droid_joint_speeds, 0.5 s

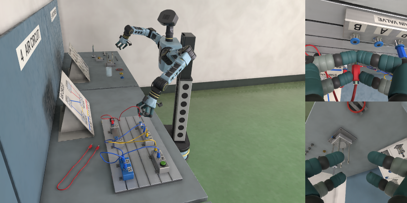R joints 112 70 -94 120 75 -95 -12, 488 -327 1043, 43 -26 -87, 52 86 0, 29, tips 19 -23 109, 19 23 109, -19 23 109, -19 -23 109. L joints 45 122 -82 81 -41 35 57, 272 758 920, 49 25 -84, -44 90 0, 0, tips 19 5 107, 19 -5 107, -19 -12 108, -19 11 107. Torso joints 642. Base. Camera 277 1877 1586, -5 -89 -45, -100 4 4

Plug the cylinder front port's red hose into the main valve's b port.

[0.00, 0.00, 0.00, 0.00, 0.00, 0.00, 0.00, 0.74, 0.000, 0.000, 0.000, 0.000, 0.000, 0.000, 0.000, 0.000, 0.000, 0.000, 0.000, 0.000, 0.05, -0.03, -0.14, 0.05, 0.03, -0.13, -0.06, 1.00, 0.000, 0.000, 0.000, 0.000, 0.000, 0.000, 0.000, 0.000, 0.000, 0.000, 0.000, 0.000, 0.000, 0.000, 0.000, 0.000]
